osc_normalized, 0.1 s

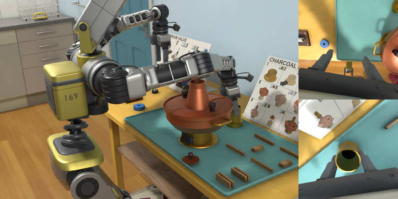R 608 -71 72, 17 -6 -98, -35 -94 0, 54. L 400 176 269, 0 0 -100, -10 -100 0, 79. Base. Camera -314 -1312 712, 37 86 -35, 91 -42 -6

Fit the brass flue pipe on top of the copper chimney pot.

[0.000, 0.000, 0.024, 0.000, 0.000, 0.000, 0.19, 0.000, 0.000, 0.000, 0.000, 0.000, 0.000, -0.43, 0.000, 0.000, 0.000]
